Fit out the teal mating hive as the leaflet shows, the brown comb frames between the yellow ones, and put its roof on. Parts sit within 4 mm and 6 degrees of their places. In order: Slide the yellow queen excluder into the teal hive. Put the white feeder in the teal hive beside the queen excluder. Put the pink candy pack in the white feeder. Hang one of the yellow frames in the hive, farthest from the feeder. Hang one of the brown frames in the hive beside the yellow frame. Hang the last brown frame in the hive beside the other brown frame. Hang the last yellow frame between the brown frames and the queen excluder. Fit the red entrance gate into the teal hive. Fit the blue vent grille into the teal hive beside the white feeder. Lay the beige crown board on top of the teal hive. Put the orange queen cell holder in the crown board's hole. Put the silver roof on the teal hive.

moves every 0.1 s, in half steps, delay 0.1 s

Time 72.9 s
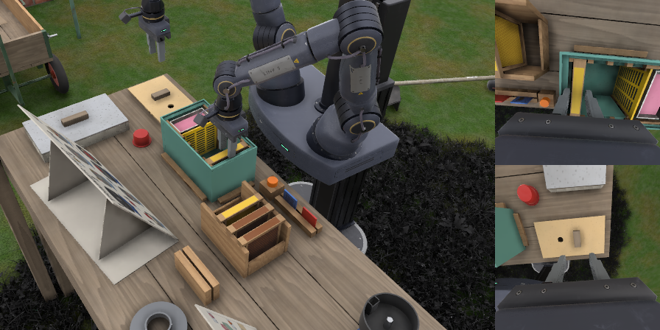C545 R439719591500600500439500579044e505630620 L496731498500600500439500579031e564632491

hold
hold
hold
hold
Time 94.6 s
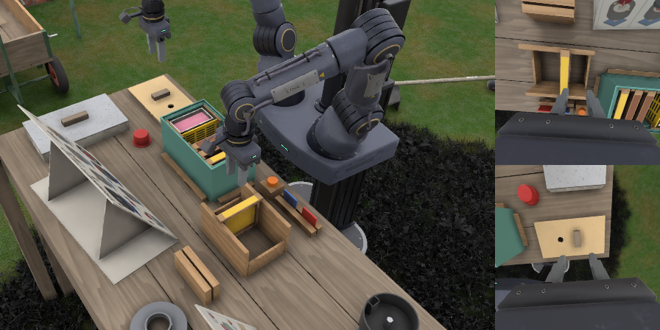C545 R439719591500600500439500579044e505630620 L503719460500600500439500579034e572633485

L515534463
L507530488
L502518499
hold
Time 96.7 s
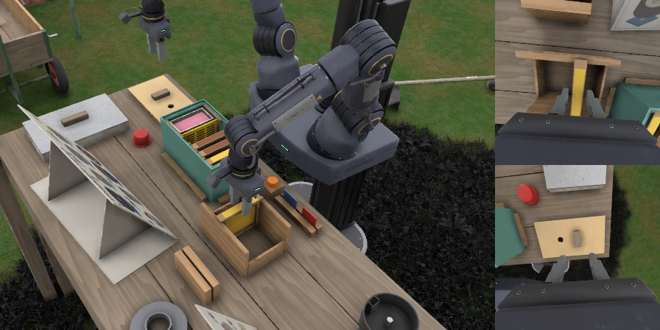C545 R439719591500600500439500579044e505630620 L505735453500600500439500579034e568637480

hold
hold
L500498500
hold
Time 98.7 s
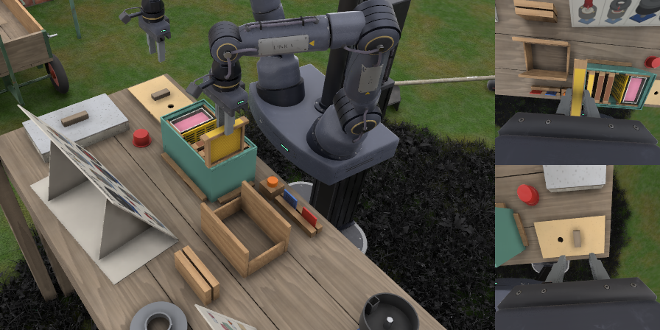C545 R439719591500600500439500579044e505630620 L493696483501600500439501579021e572631491

L465490601
L465490601
L465492599
L470506587
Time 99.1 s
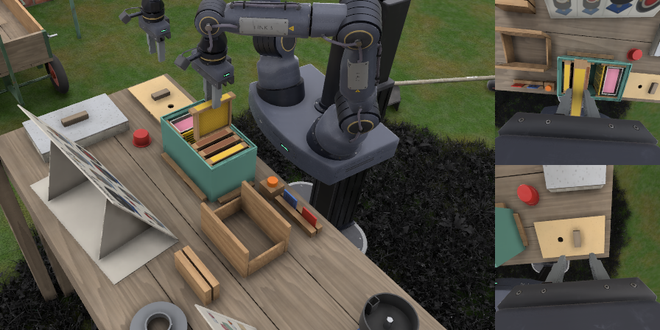C545 R439719591500600500439500579044e505630620 L484694507500600500439500579021e562631496

L476526571
L485552545e468510505
L492574525
L500584506
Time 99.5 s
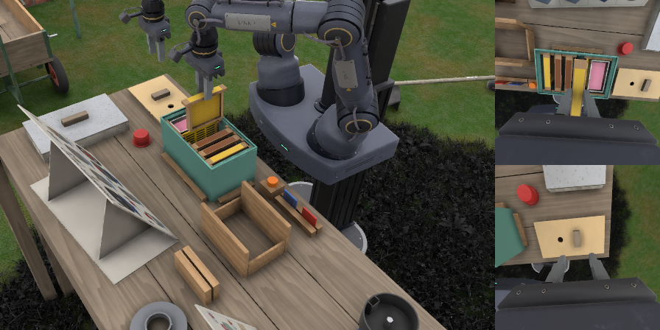C545 R439719591500600500439500579044e505630620 L480704518500600500439500579021e555633498

L502588501
L504586499
L501580498
L501562498
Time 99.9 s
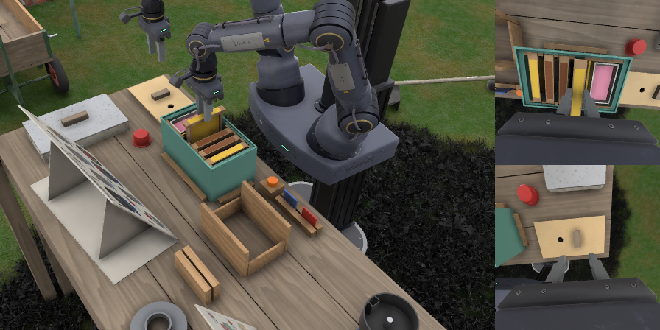C545 R439719591500600500439500579044e505630620 L480721519500600500439500579021e551634498

L502540499
L504516501
L504504501
hold
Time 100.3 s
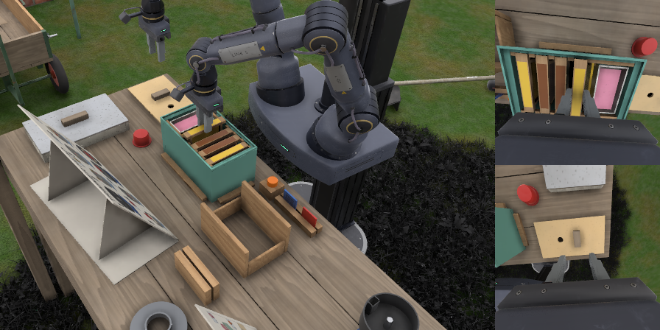C545 R439719591500600500439500579044e505630620 L480728519500600500439500579021e548636497

hold
hold
L502498499
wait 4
L502502499
L504506499
L504508499
L502508499
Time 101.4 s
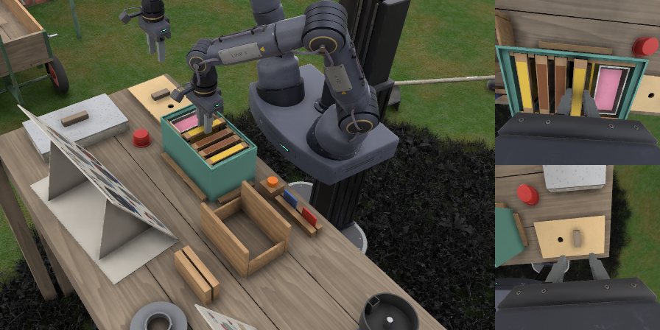C545 R439719591500600500439500579044e505630620 L480730518500600500439500579021e547636497

L502510499
L502510499
L502508499
L504506499
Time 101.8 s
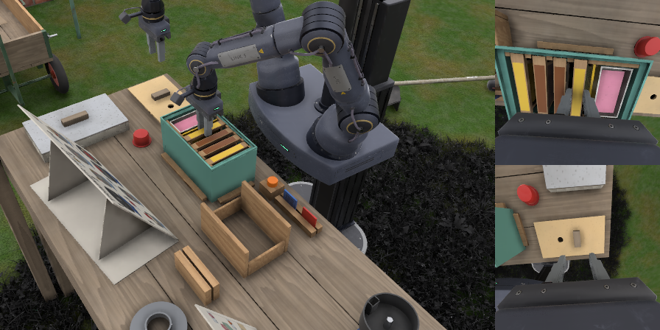C545 R439719591500600500439500579044e505630620 L480732518500600500439500579021e546637497

hold
L502500501
hold
hold
L502498499500500500510
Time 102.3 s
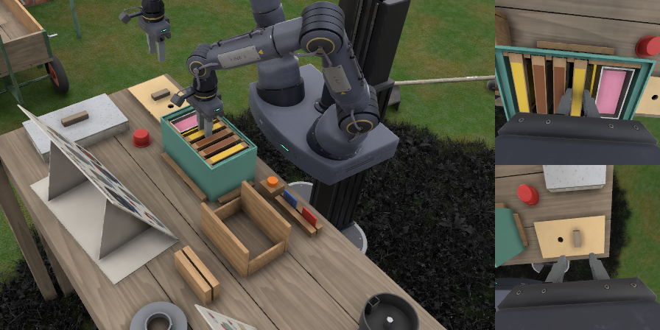C545 R439719591500600500439500579044e505630620 L480733519500600500439500579021e546637497

L502498499500500500504
hold
hold
hold
hold
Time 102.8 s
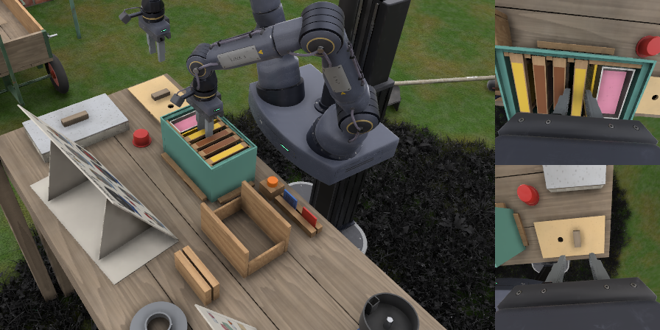C545 R439719591500600500439500579044e505630620 L480732518500600500439500579025e546637497

hold
hold
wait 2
L502484499
L504466499
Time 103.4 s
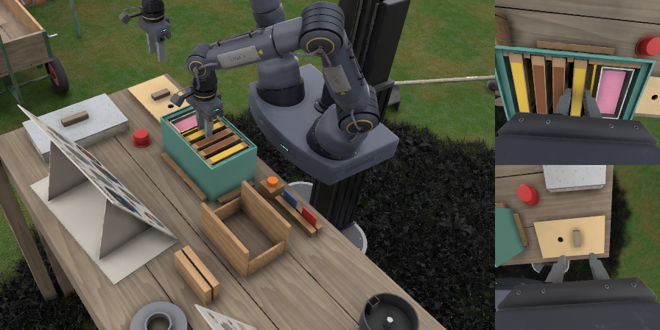C545 R439719591500600500439500579044e505630620 L480732518500600500439500579025e546637497

L509448495
L516440489500500500537
L536456473
L557482458499500502500
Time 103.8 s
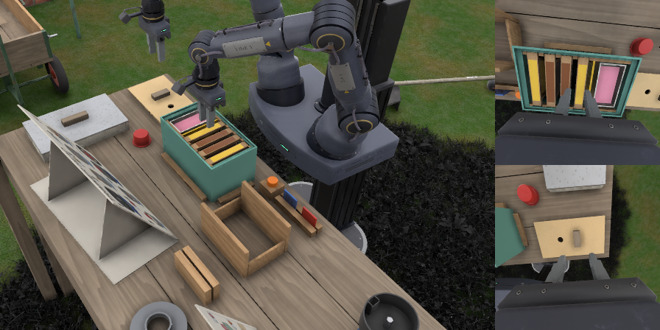C545 R439719591500600500439500579044e505630620 L482721517500600500439500579025e551635497

L577500442
L587510433
L589514432
L588514435498500501500
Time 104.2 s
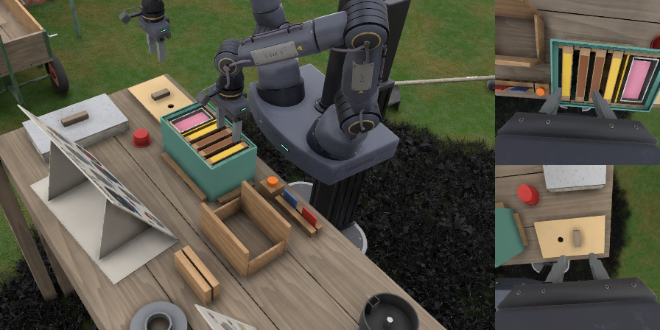C545 R439719591500600500439500579044e505630620 L498722504499600499439500579062e567631493

L591514432
L588514435499500502500
L587514433
L591514432498500501500
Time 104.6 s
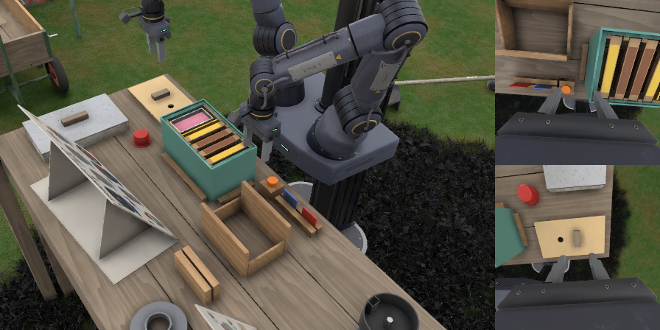C545 R439719591501600500439500579044e505630620 L517725490497600499439499579062e586629493

L590514434
L589516432498500501500
L585520433
L584526436498500501500
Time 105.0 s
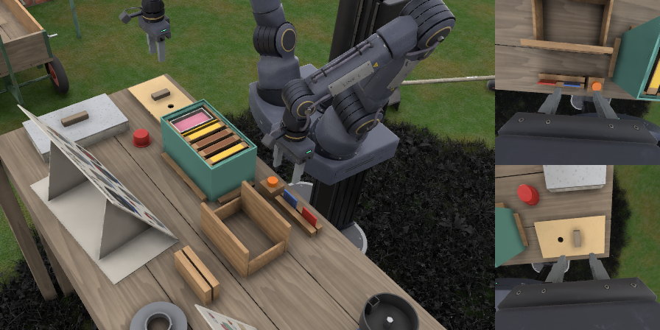C545 R439719591500600500439500579044e505630620 L539730473496600498439499579062e603630499

L576536444
L564546453498500501500
L540544471
L519536486
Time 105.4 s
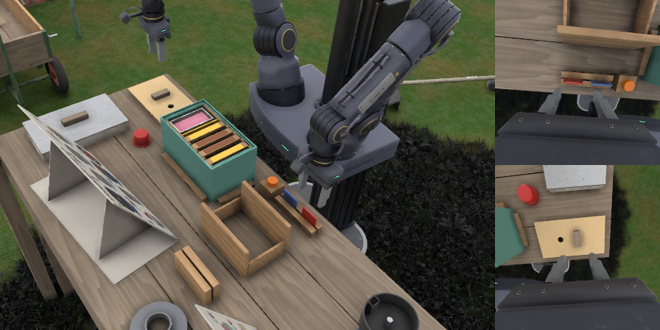C545 R439719591500600500439500579044e505630620 L552739464496600497439499579062e603630500

L505520496
hold
L502498501
hold
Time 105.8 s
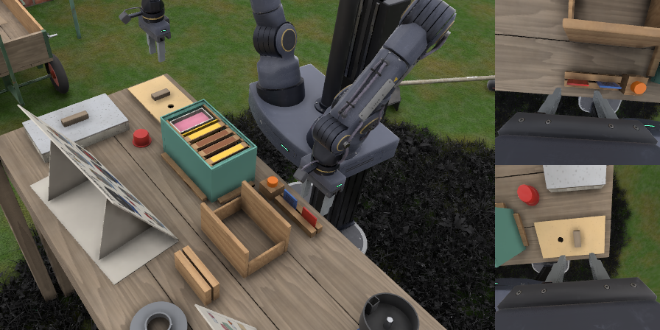C545 R439719591500600500439500579044e505630620 L552741463496600497439500579062e601630499

hold
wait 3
L501514502
L501528502
L500536500500498500500
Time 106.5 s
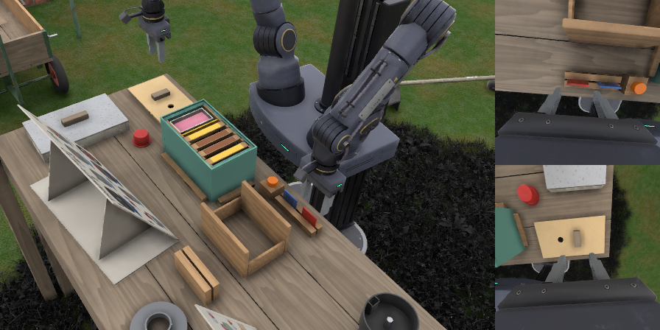C545 R439719591500600500439500579044e505630620 L552742463496600497439500579062e601630498

L500536500
L502532501
L502526501
L502514501
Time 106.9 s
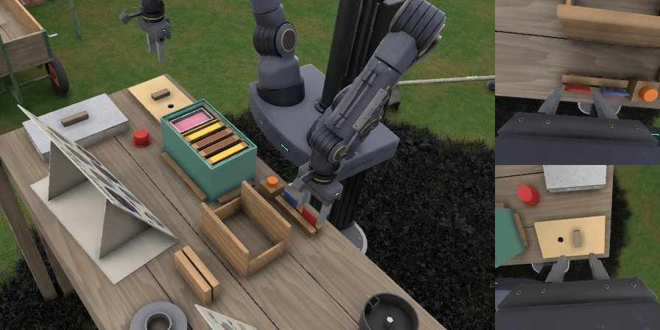C545 R439719591500600500439500579044e505630620 L552750463496600497438500579062e594630493

hold
hold
L500498500500500500483
L500500500
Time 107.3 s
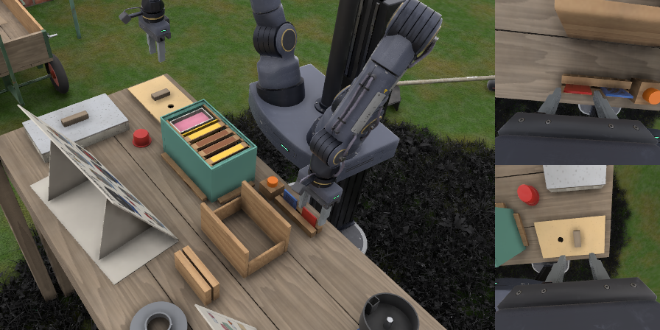C545 R439719591500600500439500579044e505630620 L552752463496600497438500579062e592630492

hold
hold
L502498501
hold
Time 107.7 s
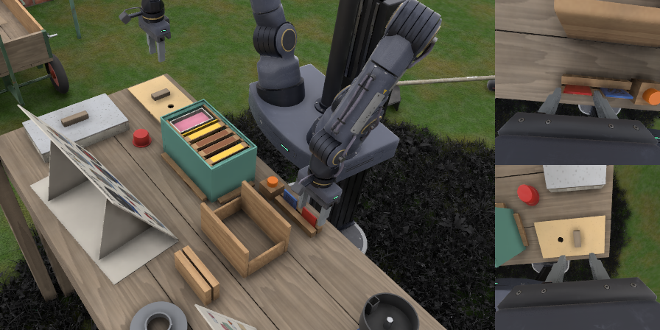C545 R439719591500600500439500579044e505630620 L552752463496600497438500579057e592630492

hold
hold
L501496502498500501494
L502486501
L502470501
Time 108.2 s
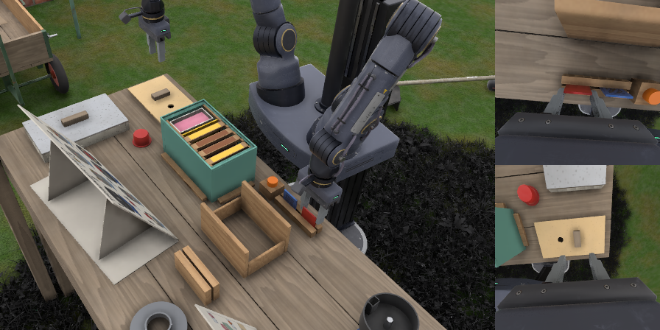C545 R439719591500600500439500579044e505630620 L552751463496600496438500579049e593630493

L501446502
L496426509
L484430525
L472446541
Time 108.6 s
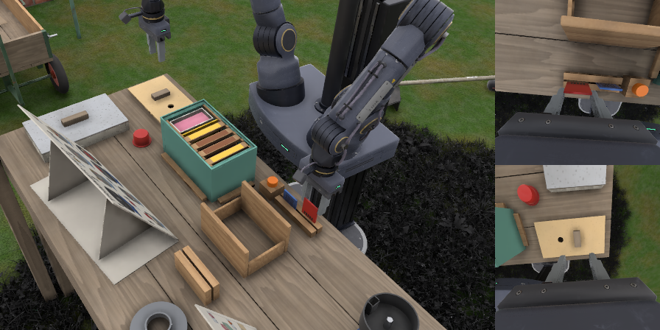C545 R439719591500600500439500579044e505630620 L552741464496600496438501579049e602630499

L457470562
L447490579
L444502584
L444504584502502501500
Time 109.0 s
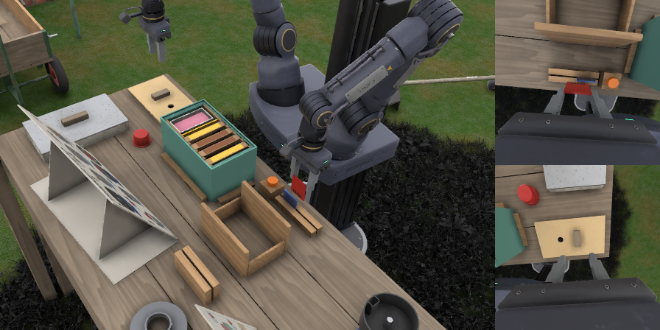C545 R439719591500600500439500579044e505630620 L543734476496600496438501579049e605630500

L441504587
L442504584
L440504585
L442504584
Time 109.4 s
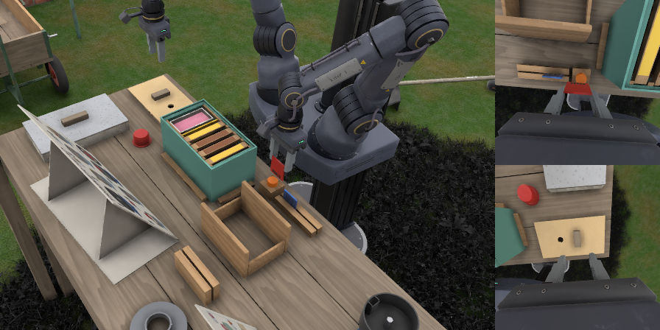C545 R439719591500600500439500579044e505630620 L530735494496600496439501579049e595629495

L441504587
L443504580
L450506566
L458508545
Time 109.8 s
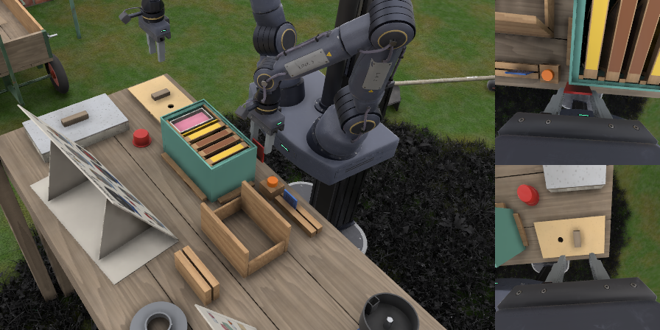C545 R439719591500600500439500579044e505630620 L516736513496600496439501579049e575630494

L466508526
L474508509
L488504501
hold
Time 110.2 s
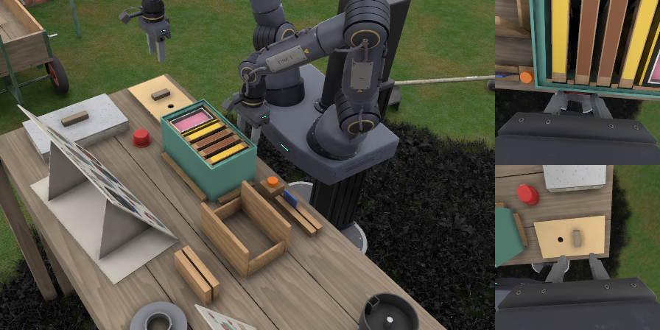C545 R439719591500600500439500579044e505630620 L509738518496600497439500579049e567631494

L502500499
L502500499
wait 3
L504498499
hold
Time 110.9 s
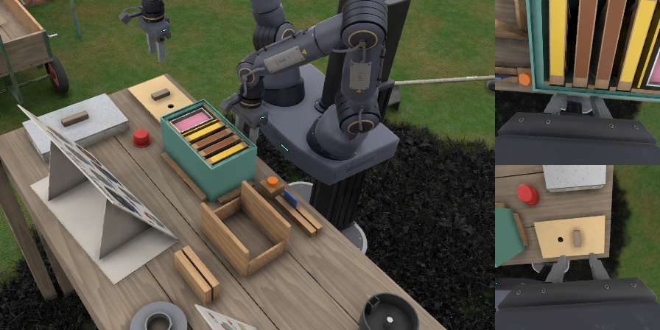C545 R439719591500600500439500579044e505630620 L508738518496600497439500579049e567631494

hold
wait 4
L500500500
L499502498
L499506498
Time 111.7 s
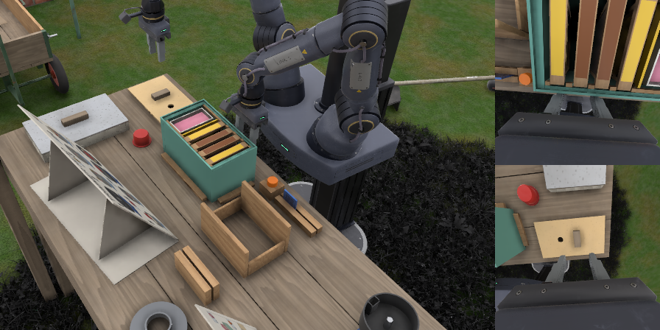C545 R439719591500600500439500579044e505630620 L508738518496600497439500579049e567631494

L499508498
L500510500
L502510499
L502510501
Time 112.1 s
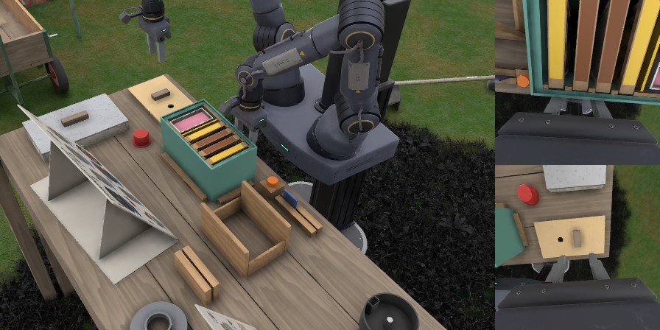C545 R439719591500600500439500579044e505630620 L508740517496600497439500579049e565631494

L502510501
L502508499
L502508499
L502510499
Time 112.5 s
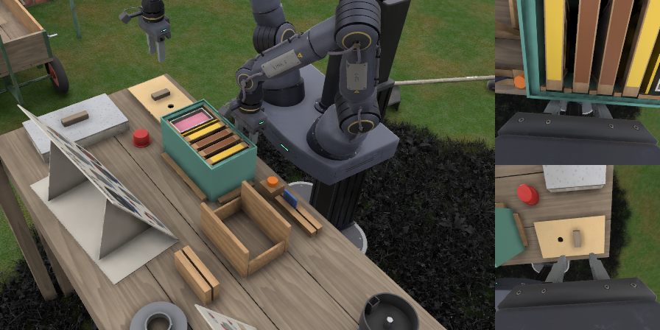C545 R439719591500600500439500579044e505630620 L508742517496600497439500579049e564631494

L502510499
L502510499
L502510501
L502510501
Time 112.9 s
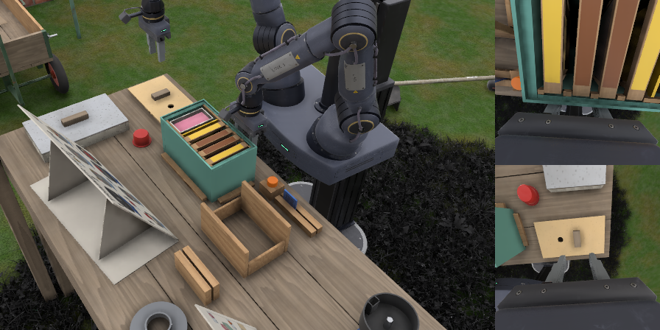C545 R439719591500600500439500579044e505630620 L508745517496600497439500579049e562632494

L502508499
L502508499
L502510499
L502510501
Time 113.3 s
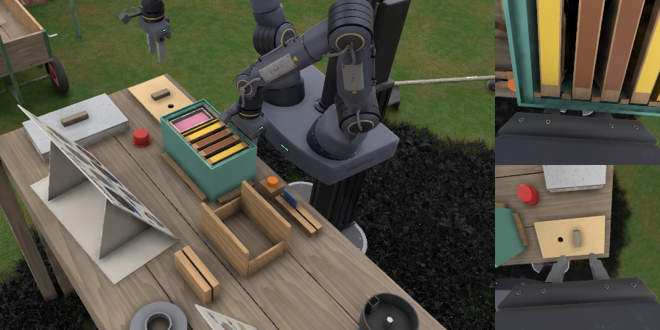C545 R439719591500600500439500579044e505630620 L508747517496600497439500579049e560632494

L502508501
L502506499
hold
hold
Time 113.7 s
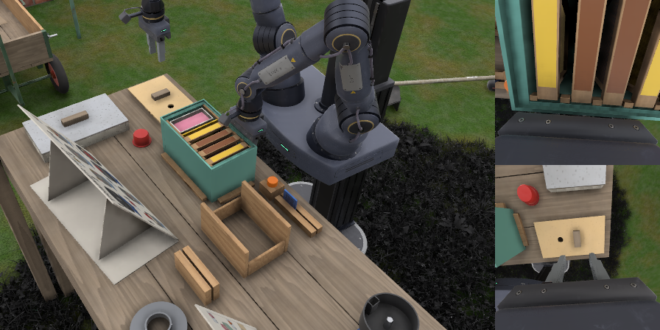C545 R439719591500600500439500579044e505630620 L508749517496600497439500579049e558633495

L502498499500500500513
hold
hold
hold
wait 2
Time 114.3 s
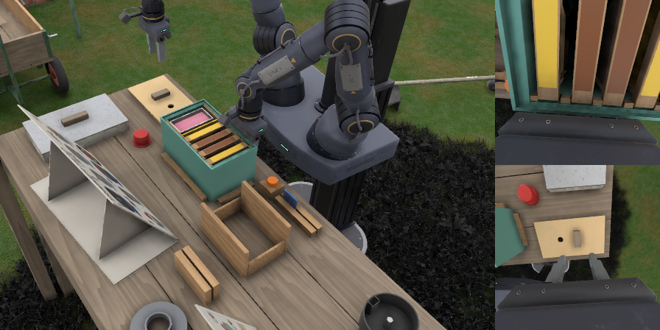C545 R439719591500600500439500579044e505630620 L508748517496600497439500579062e558633494

hold
hold
L510488506
L516472512
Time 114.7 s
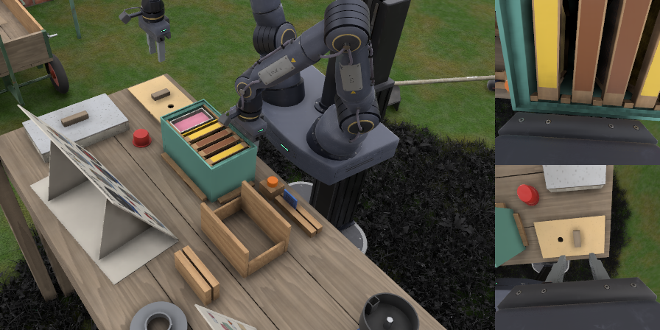C545 R439719591500600500439500579044e505630620 L508748517496600497439500579062e558633494

L518450512
L519436503
L524444483
L535464459
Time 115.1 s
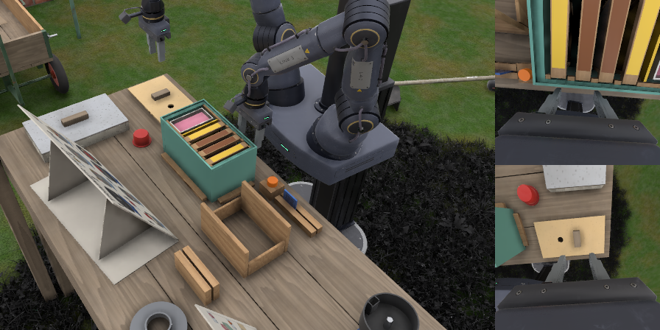C545 R439719591500600500439500579044e505630620 L512737519496600497439500579062e568630495

L549476435
L558482418
L565486412
L566488409
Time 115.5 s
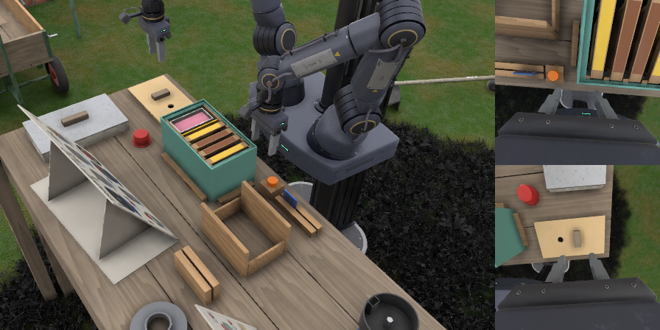C545 R439719591501600500439500579044e505630620 L522732504496600497439500579062e585629494

L564494410
L563506412
L557524422
L549540435
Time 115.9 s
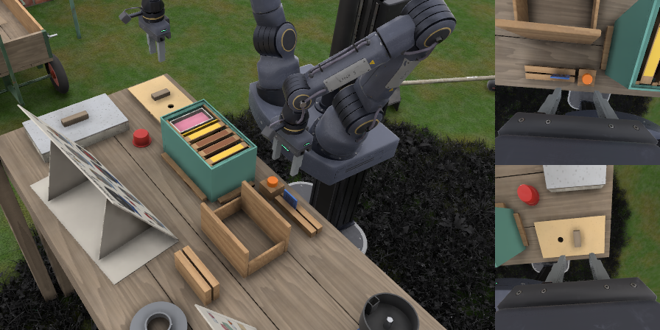C545 R439719591500600500439500579044e505630620 L536733485495600497439499579062e601630498

L530542459
L514534482
L505520496
hold
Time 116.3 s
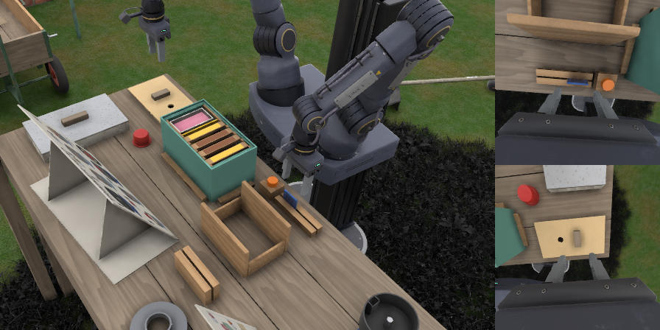C545 R439719591500600500439500579044e505630620 L541741478496600497439500579062e600630497

hold
L500498500
hold
hold
hold
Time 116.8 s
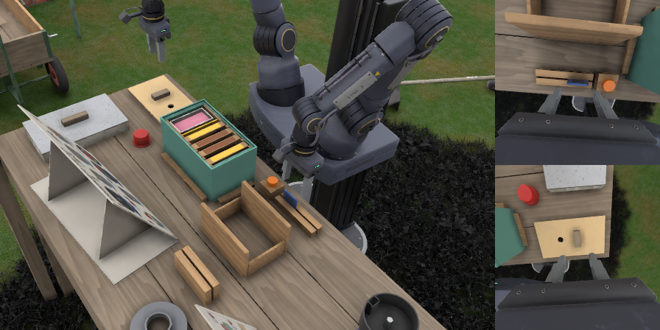C545 R439719591500600500439500579044e505630620 L541741478496600497439500579062e599630497

hold
hold
hold
hold
L501500502
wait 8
L502512501
L502528501
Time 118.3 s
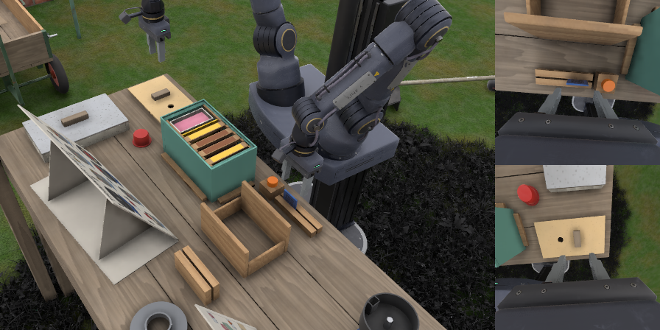C545 R439719591500600500439500579044e505630620 L541741478496600497439500579062e598630496

L502536499
L502536499
L502532501
L502526501
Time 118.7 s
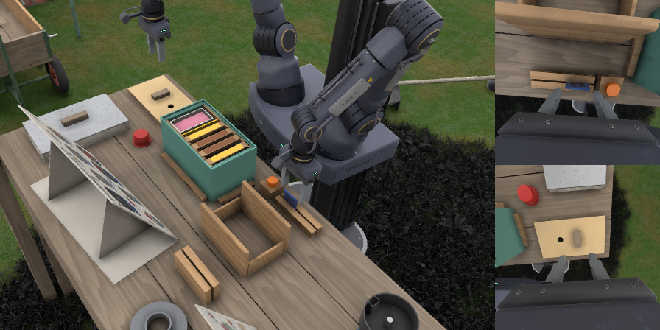C545 R439719591500600500439500579044e505630620 L541749478496600497439500579062e591630492

L502514501
hold
hold
L500500500500500500483
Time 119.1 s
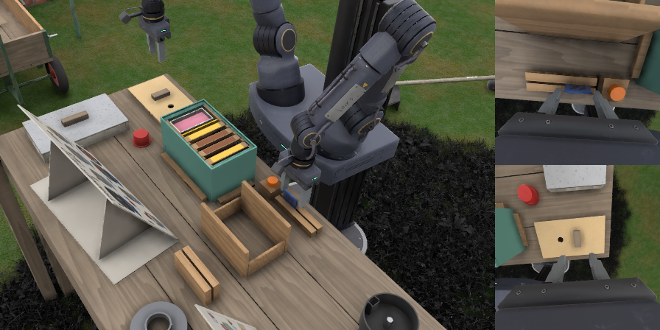C545 R439719591500600500439500579044e505630620 L541752478496600497439500579062e589630491

L500500500
hold
L502498501
hold
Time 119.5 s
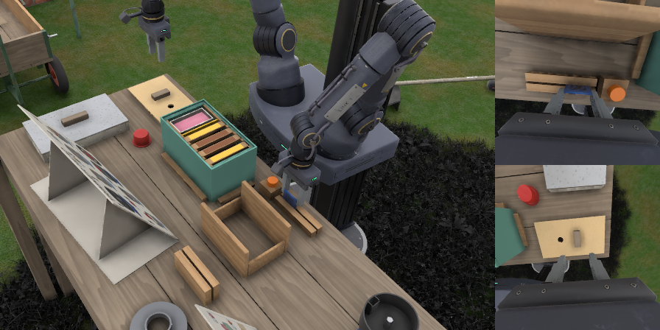C545 R439719591500600500439500579044e505630620 L541752478496600497439500579050e588630491

hold
L502496501500500500494
L502484501
L501464502
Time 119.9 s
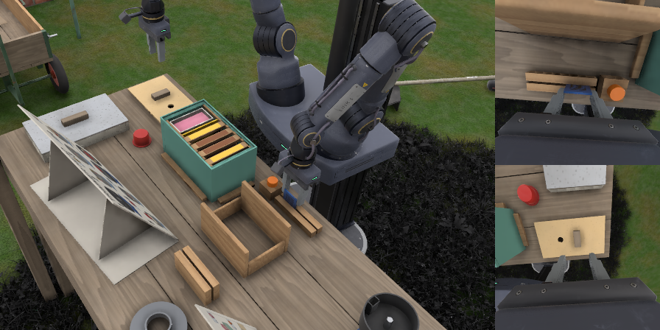C545 R439719591500600500439500579044e505630620 L541751478496600497439500579049e589630491

L498436507
L492416515
L477424535
L460442557
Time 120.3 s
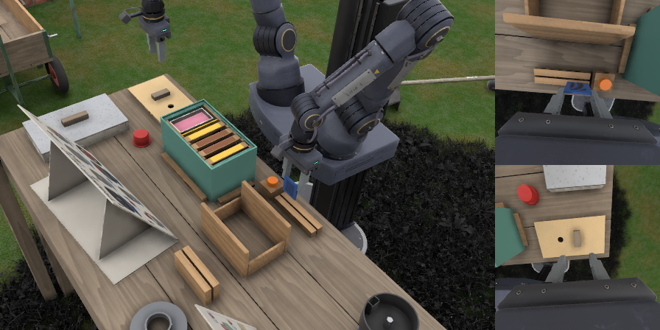C545 R439719591500600500439500579044e505630620 L539737480496600497439500579049e599630497

L446468577
L437482590
L436490592
L436490592501500502500
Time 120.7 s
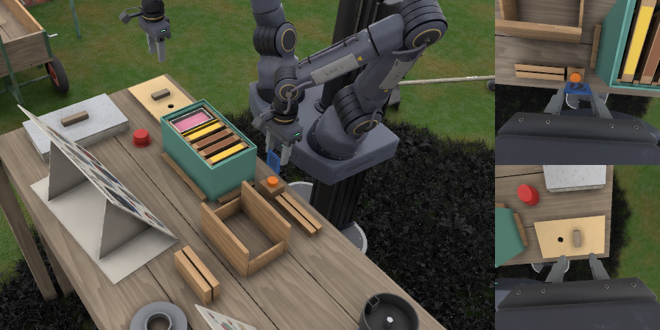C545 R439719591500600500439500579044e505630620 L527731497497600496439501579049e596629496

L435490595
L434490593
L435490595
L436490592
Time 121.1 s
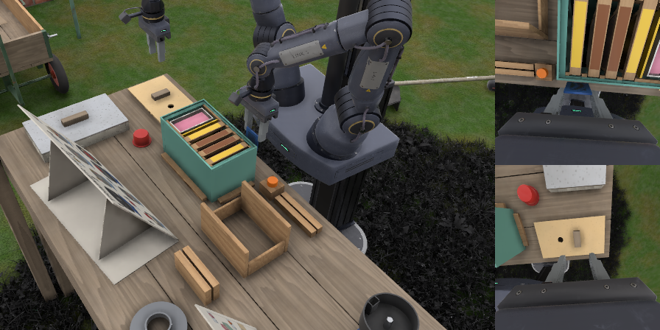C545 R439719591500600500439500579044e505630620 L513729517496600496439501579049e579629494

L436490592
L437492590
L450504574
L463518554
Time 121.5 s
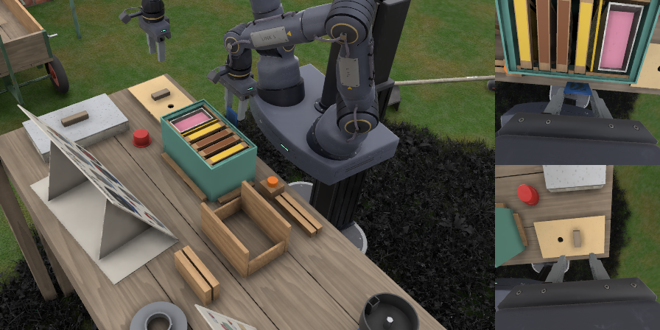C545 R439719591500600500439500579044e505630620 L499727536496600496439501579049e561631499

L475538530
L482552511
L482544501
L480524501
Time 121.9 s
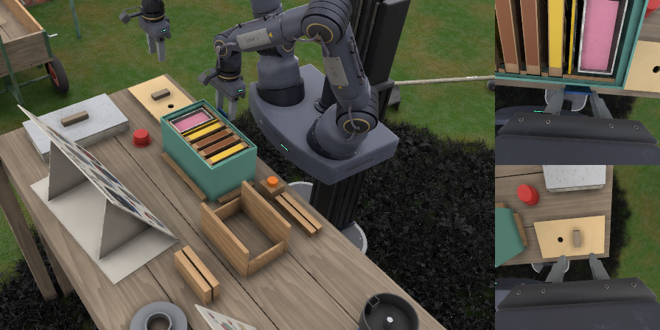C545 R439719591500600500439500579044e505630620 L493736542496600497439500579049e549634504

L486508502
hold
hold
hold
hold
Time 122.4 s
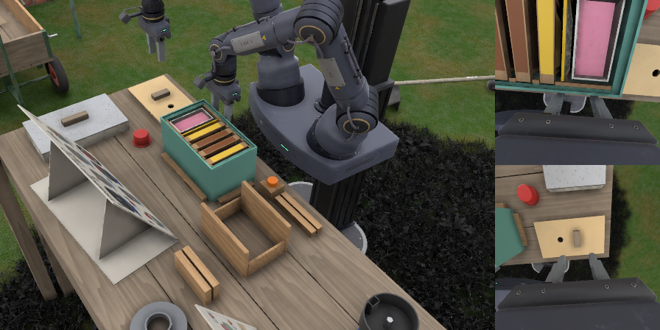C545 R439719591500600500439500579044e505630620 L490738542496600497439500579049e545635505

hold
L503498497
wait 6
L502500499
L501504498
